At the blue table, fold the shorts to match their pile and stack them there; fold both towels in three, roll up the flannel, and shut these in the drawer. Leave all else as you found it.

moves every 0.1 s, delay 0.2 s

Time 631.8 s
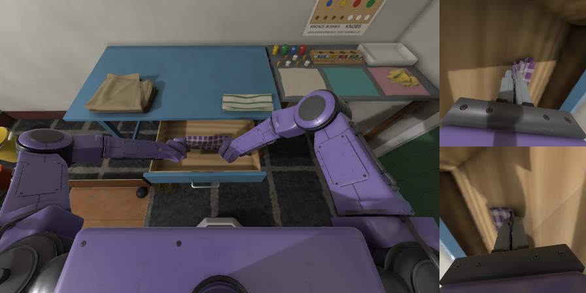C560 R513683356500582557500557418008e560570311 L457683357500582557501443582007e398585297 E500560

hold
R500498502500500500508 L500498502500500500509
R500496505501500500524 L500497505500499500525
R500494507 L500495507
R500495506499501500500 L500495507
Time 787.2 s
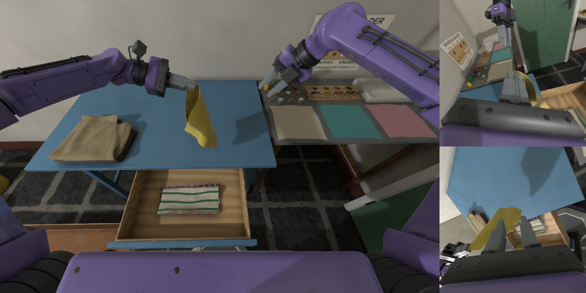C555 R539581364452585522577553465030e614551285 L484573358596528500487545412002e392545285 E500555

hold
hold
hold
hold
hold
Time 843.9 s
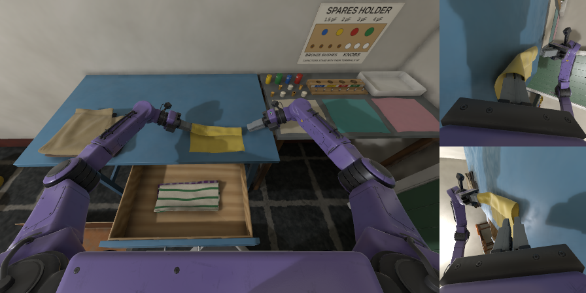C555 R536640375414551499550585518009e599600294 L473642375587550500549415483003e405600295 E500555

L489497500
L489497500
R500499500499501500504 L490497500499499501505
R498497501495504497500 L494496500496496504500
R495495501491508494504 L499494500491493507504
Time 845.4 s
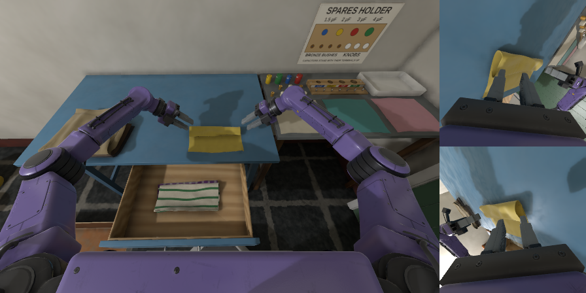C555 R531635376428570501568570476030e601590298 L469635376571570502568431525030e401588297 E500555

R493500501489518492500e498491503 L506500501489482508500
R493500502490519492504e497491504 L507501501490481508504
R494501502490519492500e497491503 L507501502490481508500
R494501501490519491504 L507501501490481508504
R494500501490519492500 L506501501490481508500
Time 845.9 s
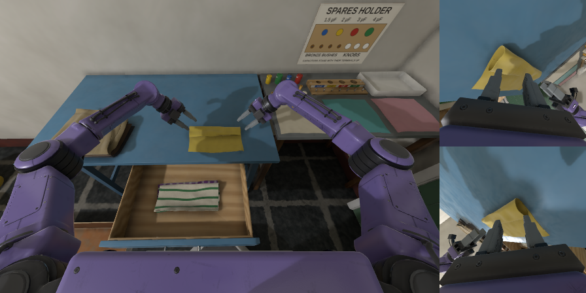C555 R528635377438579504566554449042e599585300 L471635376561579504567446551042e402584299 E500555

R493501500490519491504 L507500501490481508504
R493500500490519492500 L507501501490481508500
R494501501490519492504 L506500501490481508504
R494501501490519492500 L506501500490481508500
R494501500490518492504 L506500500490481508504
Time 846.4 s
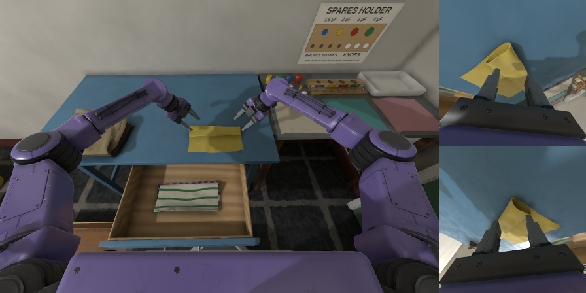C555 R525635377450587507554537425050e596579302 L474635377549587508554463575050e404578301 E500555

R493500500490518491500e483490508 L507501500490481508500e517491507
R494500500490518491504 L506500500490481508504
R494500500490519491500 L506500500490482508500
R494500499490519492504 L506500500490482508504
R494500499490519492500 L507501499490481508500
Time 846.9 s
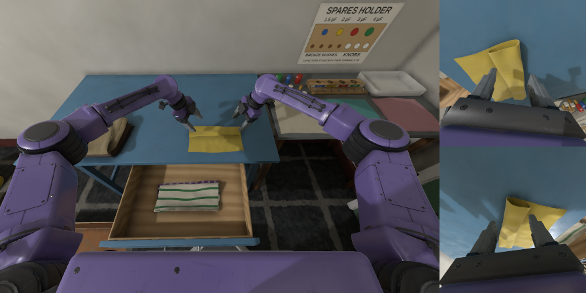C555 R522635377463593506534519408062e590574305 L477635377536593506533481592062e410573304 E500555

R493500499491518492500 L507501499490481508500
R493503499493515492500 L507503499493485508500
R492506500496511493500 L507505500496489507500
R493509500498508494500 L507508499498492506500
R493508500499507495503 L507509500498493505500
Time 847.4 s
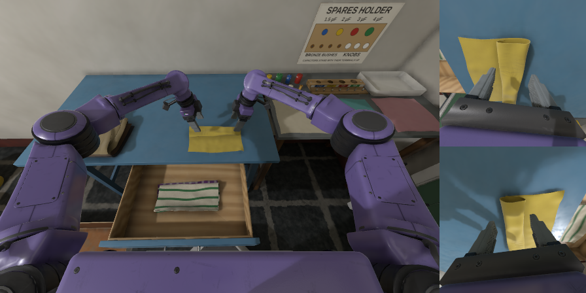C555 R520635377475597501509503400066e580570308 L480635377524597501508497600066e419569308 E500555

R495506499499505496500 L505507500499495504500
hold
hold
R500500500500500500503
hold
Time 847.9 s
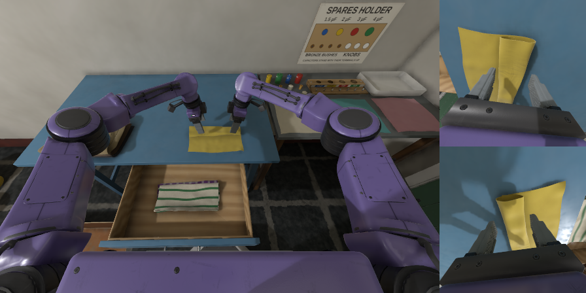C555 R517638377482598500500500400066e575569309 L482639377517599500499500600066e425569309 E500555

hold
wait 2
R497504499500499496500 L498504499500500504506
R495508498500499492500 L495508499499501507510
R492512498500499489500 L493512499499501510500
R493512499500500489500 L492512500499501511500e513506502
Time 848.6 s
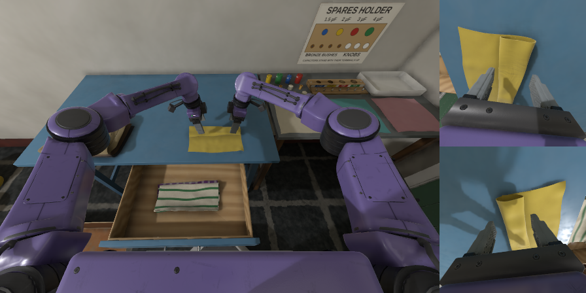C555 R517638377483599500500500400069e574570309 L482639377516599501499499600072e425568309 E500555

R495512499500500492500 L495511500e510506502
R498511499 L498510500
R500510499 L499510500
R500509500e499508500 L500510499e501503500
R500509500 L500509500e502504501
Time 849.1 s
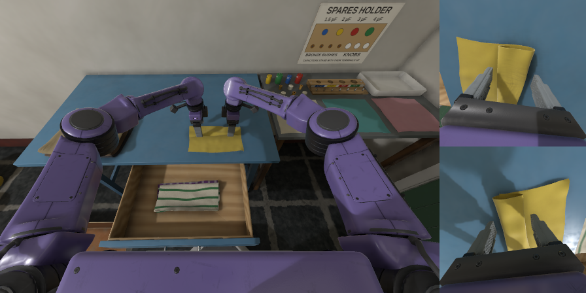C555 R515644376496600500500500400069e565571310 L480643377504600499500501600076e430570310 E500555

R500509500500500500494 L500508500500500500494e502504501
R500507501 L500506501e502504501
R500503502500500500496 L500503502500500500490e503503500
L500501502e503502501
R500499502500500500495 L500500503500500500494e503501500
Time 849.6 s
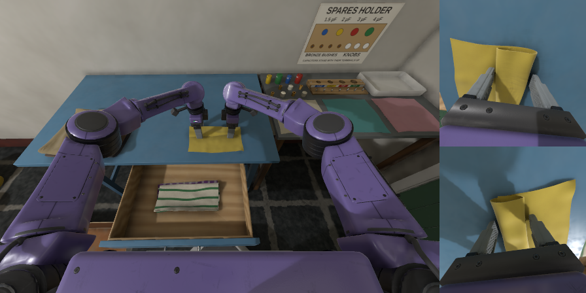C555 R515648376496600500500500400063e564574310 L480647377504600499500501600070e431572310 E500555

R500500502 L501500502e503502500
R500500503500500500496 L500500503500500500491
R500500503 L500500503
R500500503500500500495 L500500504500500500497
R500500503 L500500503
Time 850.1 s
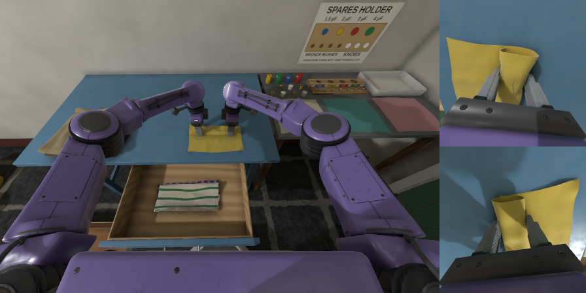C555 R515647377496600500500500400050e563574310 L480647378504600499500501600050e432572310 E500555

R500500502500500500494 L500499503501500500494
R500500503 L500499503
R500500503500500500497 L500500503500500500496
R499500503 L500500503
R499499503501500500494 L500500503500500500494
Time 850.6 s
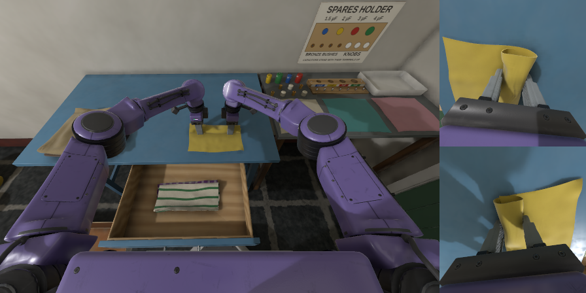C555 R515647379496600499500499400039e562575310 L480647379504600500500500600041e433572310 E500555

R500499503 L500500503
R500499503500500500497 L500500503500500500496
R501500503 L500500503
R500500503
L500500502
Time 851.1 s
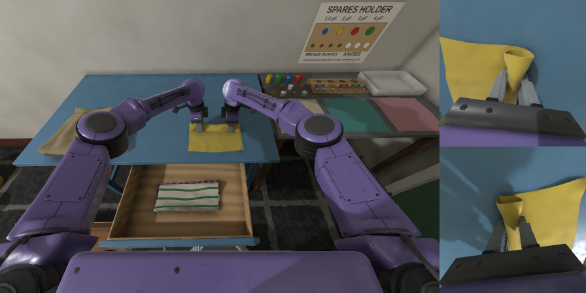C555 R515647380496600500500500400027e560575310 L480647381504600500500500600027e435573311 E500555

hold
R500500500
hold
hold
R500500501501500500496 L500500501501499500497
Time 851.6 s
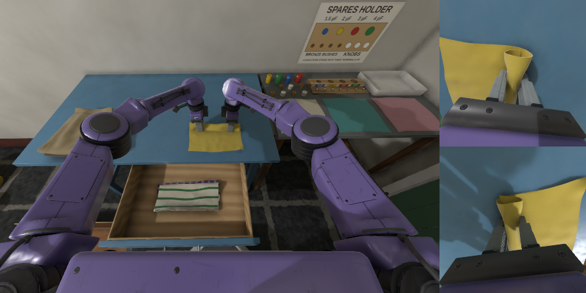C555 R515647381496600499500499400027e558576310 L480647381504600499500501600027e436574311 E500555

R500500502501500500490 L500500502501499500490
R500500504501500499490 L500500503501499501493
R500500504500500499495 L500500503500500501496
R500500504 L500500503
R500500503501500500500 L499500503501500500500
R500499502508500500500 L500499502508500500500
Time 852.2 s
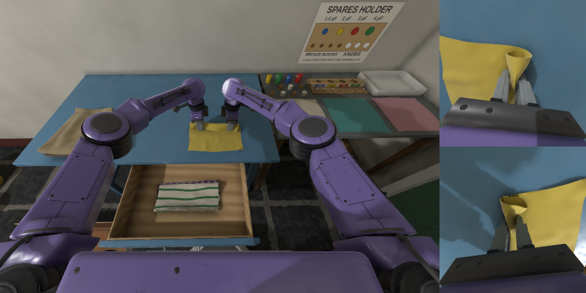C555 R515647382497600500500500400013e556576310 L480647382503600500500500600013e437574311 E500555

R501498501515500500500 L500498500515500500500
R501496498521500500500 L500496498521500500500e458478495
R500496496523500501500e543474498 L500496496523500500500e461479494
R500496495523499501500 L500496496523500500500
R499498496522499501500 L500497496523500500500
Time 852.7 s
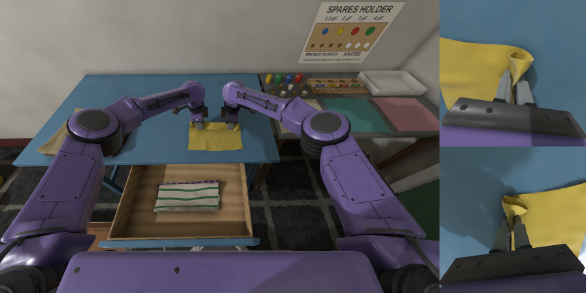C555 R515647383498599514500514401012e565571310 L479647383503599514500486599013e430570310 E500555

R500497496522499500500 L501497497522500500500
R500497496522500500500 L500497497522500500500
R500496496523500500500e510486496 L500497497522500500500e487491495
R500497496523500501500 L500497496523500500500
R500497497523500501500 L500497496523500501500
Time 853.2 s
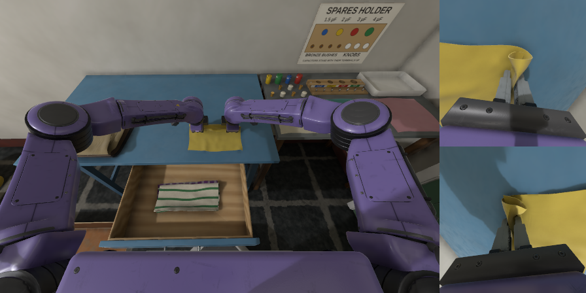C555 R515646381497589546501546411012e576563308 L479646382503589546499454589013e419563307 E500555

R500498497522499500500 L500497497523500501500
R499498497522500500500 L501497497523500501500
R499497497522500500511 L500497497522500500510
R499496499516500501500 L501496499516500499500
R499494501509500501520 L500495501508500499509
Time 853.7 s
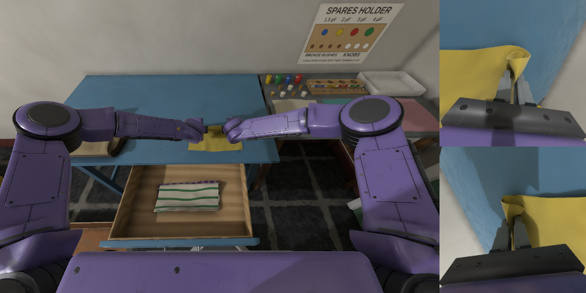C555 R515645380496571570501570428012e579561308 L479645380502572570500430572013e416563306 E500555

R500494503 L500495503
R500495502 L500496502
R500493498 L500493498e495500498
R500491493 L500491493e493498497
R501490488 L500490488e494496497
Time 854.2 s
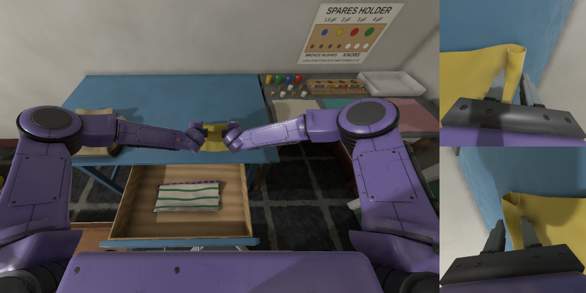C555 R515643380496558581500581442032e579562308 L480643380503559581499419559032e415565306 E500555

R500490487 L500490487500500501503e495493497
R500490487 L501490487
R500490487500500500503 L500490487
R500490487e507494497 L500490487
R500491487e507495497 L500490488
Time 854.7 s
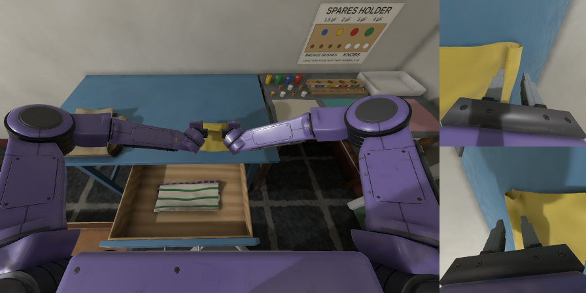C555 R515639376496558581500581442032e581559307 L480639376502559581500419559035e412563305 E500555

R500493491e505497498 L501493491
hold
L500499499
hold
hold
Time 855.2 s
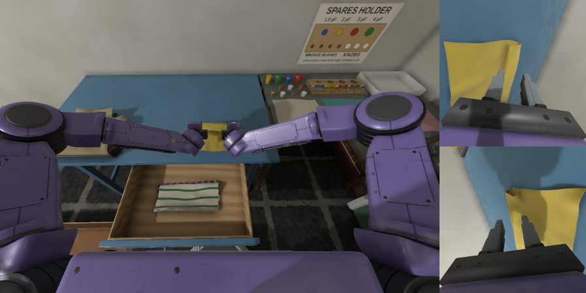C555 R515636371496558581500581442035e583557306 L480636372502559581500419559035e410560304 E500555

hold
hold
R500499504494500499503 L500500504494500500504
R499498508487500499507 L500499508488500500508
R499497511482500499500 L501497512483501499500
R498497511481500500504 L502497512481501499504
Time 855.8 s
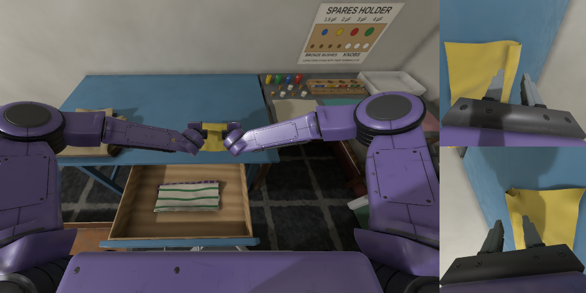C555 R515636372497561579501579439042e583557306 L480636372502561579500421561042e410560303 E500555

R498496511481500500500 L502496512481501499500
R498495510481500500505 L502496512481500500504
R499495510481500500500e494502502 L502495512481500500500
R498496510481500500504 L501496511481500500504
R498496510481500500500 L501496511481500499500
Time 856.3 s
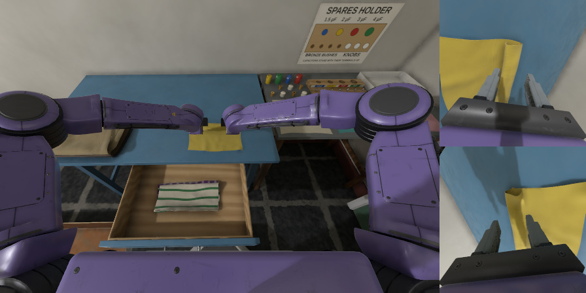C555 R514634376497580560501560420051e580552305 L480635377503580560500440580051e414554304 E500555

R498497510481500500504 L501497510481500499505e513511507
R499501507481500500500 L501501508482500499500
R499506504481500500504 L501506506482500500504
R500510502482500500500 L501510504482501500500
R500511502483500500505 L501511503482500500504
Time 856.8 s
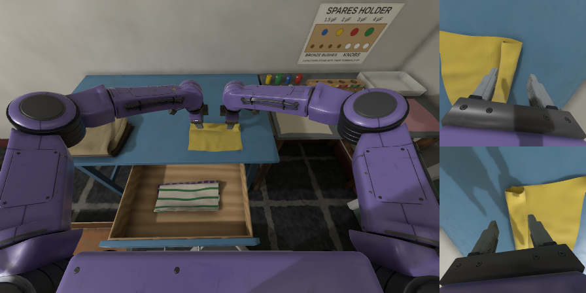C555 R514634381497594535501535406063e576556307 L481634382503593536500464593064e420557306 E500555

R500512502483500500500 L500511503483500500500
R499510502484500500500 L500510502484500500500
R500507501488500500500 L500507502489500499500
R500503500 L500504500494500499500
hold
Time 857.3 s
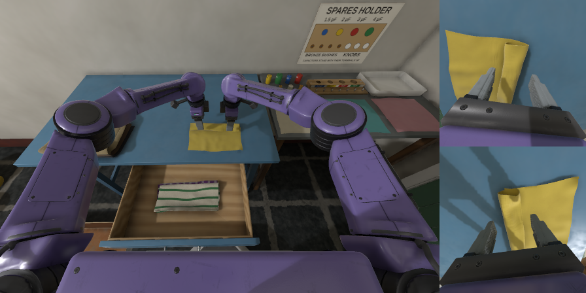C555 R513638381497599510501510401068e566565310 L481638383503599510500490599068e431565310 E500555

L500499499
hold
hold
hold
L500500501
